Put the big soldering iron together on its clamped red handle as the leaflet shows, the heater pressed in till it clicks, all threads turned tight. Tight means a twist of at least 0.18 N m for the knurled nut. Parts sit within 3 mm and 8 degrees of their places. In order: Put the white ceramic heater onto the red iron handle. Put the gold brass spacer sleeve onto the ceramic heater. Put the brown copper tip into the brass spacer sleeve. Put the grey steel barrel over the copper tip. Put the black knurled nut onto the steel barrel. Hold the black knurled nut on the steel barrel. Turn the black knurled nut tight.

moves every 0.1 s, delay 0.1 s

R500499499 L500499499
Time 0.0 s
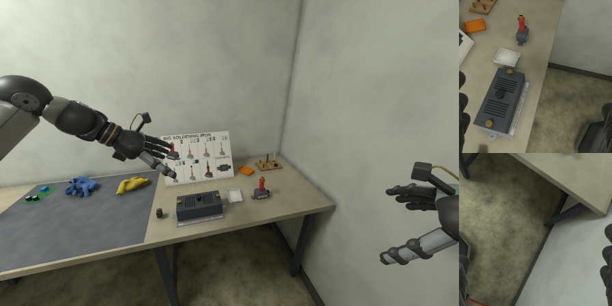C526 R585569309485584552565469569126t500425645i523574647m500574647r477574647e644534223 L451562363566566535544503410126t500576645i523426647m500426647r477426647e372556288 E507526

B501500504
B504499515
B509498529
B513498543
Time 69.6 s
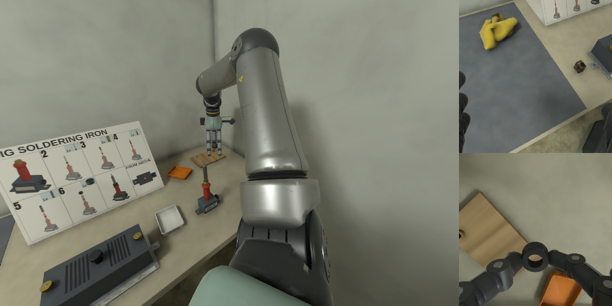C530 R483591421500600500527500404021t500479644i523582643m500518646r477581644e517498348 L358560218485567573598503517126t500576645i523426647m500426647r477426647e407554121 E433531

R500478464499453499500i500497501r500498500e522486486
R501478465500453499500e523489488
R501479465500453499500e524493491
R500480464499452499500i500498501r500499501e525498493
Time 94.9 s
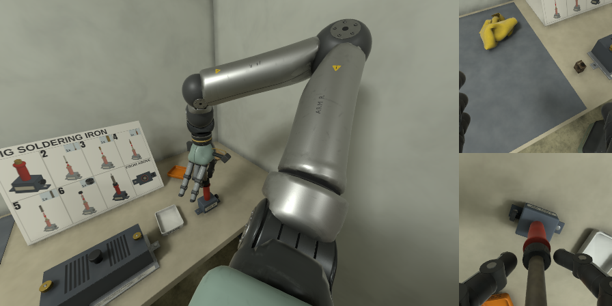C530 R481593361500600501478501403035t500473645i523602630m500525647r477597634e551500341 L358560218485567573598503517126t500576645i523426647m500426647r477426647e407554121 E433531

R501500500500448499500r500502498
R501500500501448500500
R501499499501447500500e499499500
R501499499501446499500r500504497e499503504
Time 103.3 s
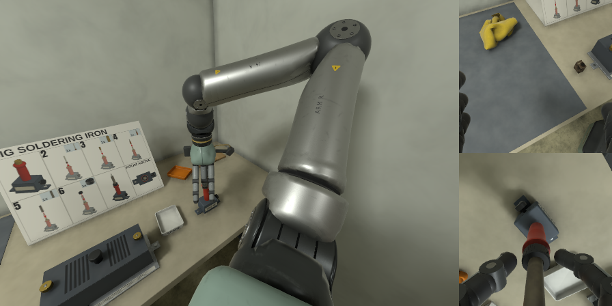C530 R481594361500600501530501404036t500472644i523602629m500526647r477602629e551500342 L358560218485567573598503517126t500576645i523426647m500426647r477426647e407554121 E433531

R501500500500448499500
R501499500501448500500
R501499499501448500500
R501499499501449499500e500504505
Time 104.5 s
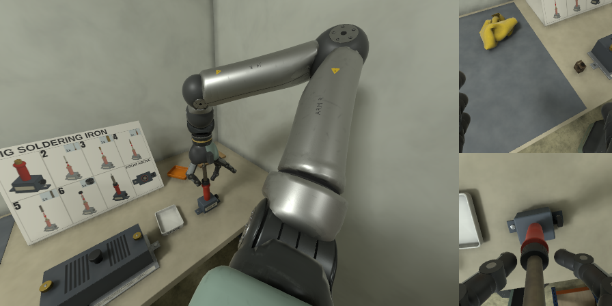C530 R481594361500600500584500555036t500473644i523602629m500526647r477602629e552501342 L358560218485567573598503517126t500576645i523426647m500426647r477426647e407554121 E433531

Rm500498500
R501499500t500504500m500495500
hold
Rm500495500
Rt500504501m500495500
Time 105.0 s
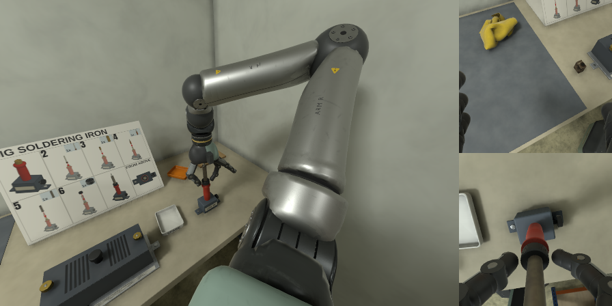C530 R481594361500600500584500555029t500475644i523602629m500522646r477602629e552501342 L358560218485567573598503517126t500576645i523426647m500426647r477426647e407554121 E433531

Rt500504501m500495500
Rm500495500
Rt500501500m500499500
Rt500509497i500499501m500486495r500498502
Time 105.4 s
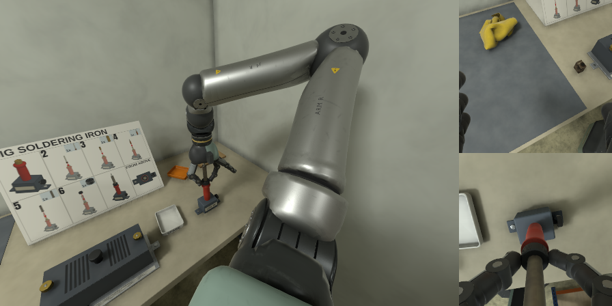C530 R481594361500600500584500555023t500478645i523602629m500519647r477602629e552501342 L358560218485567573598503517126t500576645i523426647m500426647r477426647e407554121 E433531

Rt500518492i500496504m500473487r500494505
R501500500500504500500t500525488i500493506m500463479
R501499499500521501500i500493506m500465480r500494505
R501499499500539501500t500524489i500493505m500464480r500494505
R501499500500547501500i500493505r500493505
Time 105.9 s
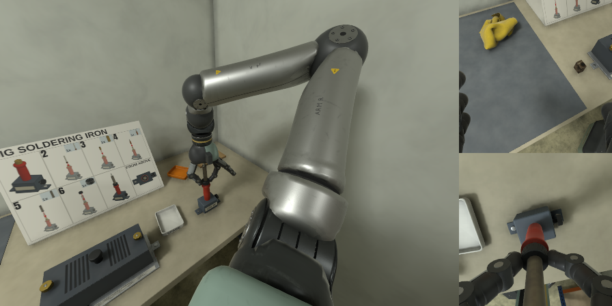C530 R481594361500600501594500535019t500480644i523596635m500517646r477596634e552502343 L358560218485567573598503517126t500576645i523426647m500426647r477426647e407554121 E433531

R501499500500549501500r500493505
R501499500500549501500i500493504r500493504e498499501
R501499500499549501500i500494504r500493504e497493496
R501499500499548501500
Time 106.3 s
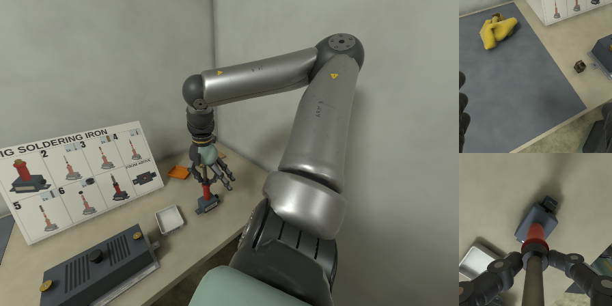C530 R481594361500600501593500462019t500480644i523588640m500517646r477588640e552503344 L358560218485567573598503517126t500576645i523426647m500426647r477426647e407554121 E433531

R501499500500548501500i500495503r500494503
R501499500500549501500i500497501r500494503
R501499500500549501500e497495497
R501499500500549501500i500498501r500495502e497492494
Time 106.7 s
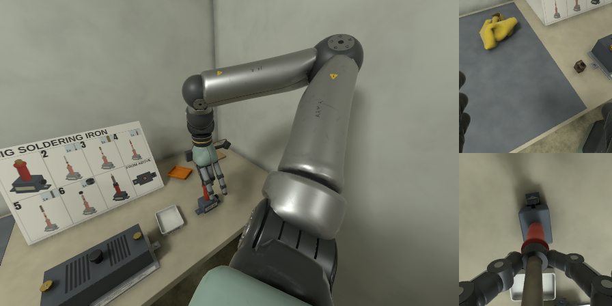C530 R480594361500600500542500409019t500480644i523583643m500517646r477581644e552503344 L358560218485567573598503517126t500576645i523426647m500426647r477426647e407554121 E433531

R501499500500548501500i500496502r500497501
R502499500499548501500
R502499500499547501500e500503503
R502499500500542501500e497492495
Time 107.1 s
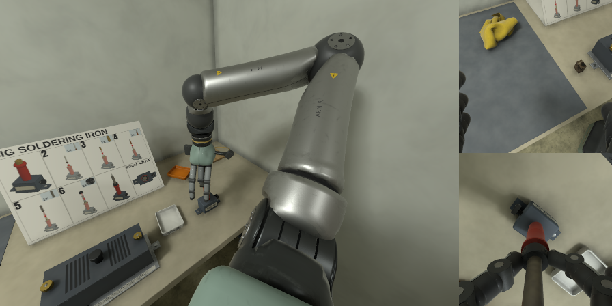C530 R480594361500600500471500404019t500480644i523580645m500517646r477578645e553504345 L358560218485567573598503517126t500576645i523426647m500426647r477426647e407554121 E433531

R502499500500535500500
R502499500500533500500
R502499500500531500500
R502499500500525500500e499501501
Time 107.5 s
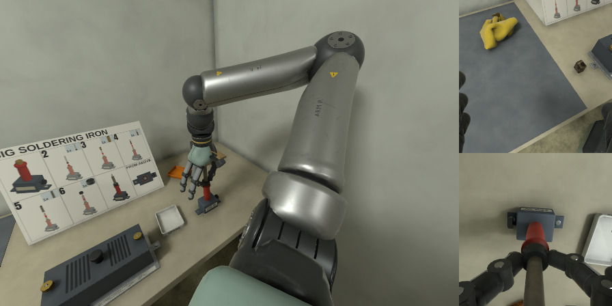C530 R481594361500600500425500434019t500480644i523579645m500517646r477578645e553504345 L358560218485567573598503517126t500576645i523426647m500426647r477426647e407554121 E433531

R502499500500519500500
R502499500500517500500
R502499500500516500500
R502499500500516500500
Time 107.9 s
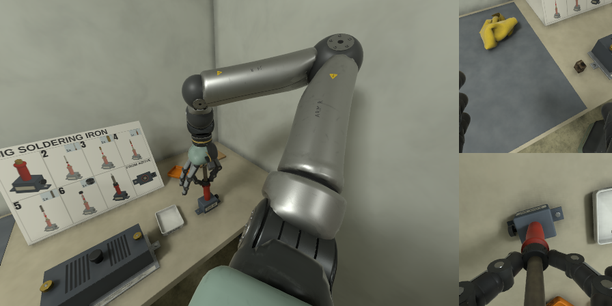C530 R481594361500600500409500458019t500480644i523579645m500517646r477578645e553504345 L358560218485567573598503517126t500576645i523426647m500426647r477426647e407554121 E433531

R502499500500515500500
R502499500500512500500e499497498
R502499500500508500500
R502499499501506500500e498494496
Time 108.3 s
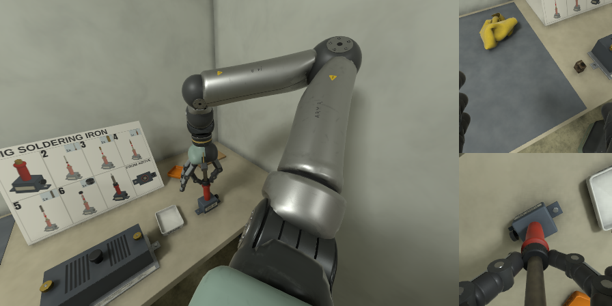C530 R480594361500600500403500477020t500480644i523579645m500518646r477578645e553504345 L358560218485567573598503517126t500576645i523426647m500426647r477426647e407554121 E433531

R502499500501506500500
R501499500500498500500e498502503
R501500500499496500500
hold
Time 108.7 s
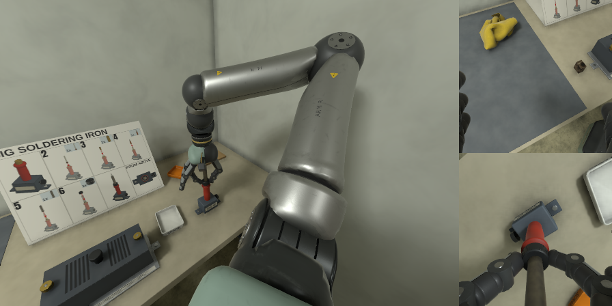C530 R480594361500600500402500478019t500480644i523579645m500517646r477578645e553504345 L358560218485567573598503517126t500576645i523426647m500426647r477426647e407554121 E433531

hold
hold
Rt500515495i500499500m500477490
Rt500503499i500499500m500496499
Rt500499500i500501500m500501500
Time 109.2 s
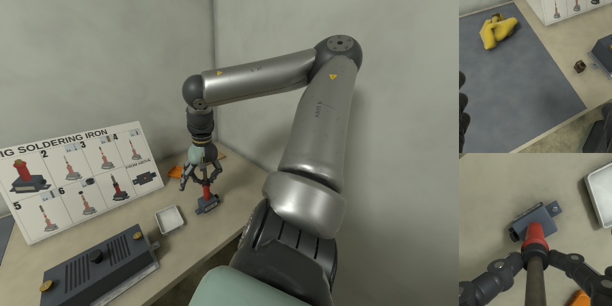C530 R480594361500600500402500478021t500480644i523578645m500518646r477578645e552504345 L358560218485567573598503517126t500576645i523426647m500426647r477426647e407554121 E433531

Ri500501500
Rt500499500
Rt500499500m500500499
Rt500496500m500503500
Rt500491500i500510494m500509500r500511494
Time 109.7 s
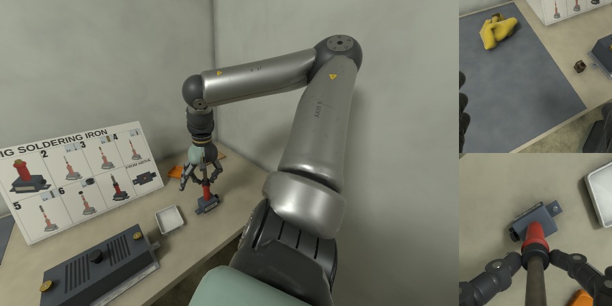C530 R480594361500600500402500478026t500477645i523579645m500521646r477578645e552504345 L358560218485567573598503517126t500576645i523426647m500426647r477426647e407554121 E433531

Rt500488500i500513492m500512500r500517491
Rt500492500i500514492m500508500
Rt500496500i500513491r500513492
Ri500511492r500510492
